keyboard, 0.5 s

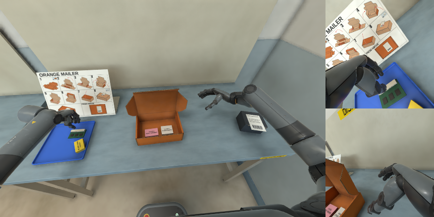R 240 478 502, -79 61 -8, -19 -12 97, 83, tips 17 -3 124, 28 96 125, 6 97 125, -17 96 121. L -510 571 406, 0 100 -5, 7 -5 -100, 23, tips 17 -27 124, 25 -66 125, 6 -67 125, -14 -67 121. Base. Camera 1496, 0 73 68, 100 0 0

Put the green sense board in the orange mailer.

R> x1 L> d2 f38 s3 x1
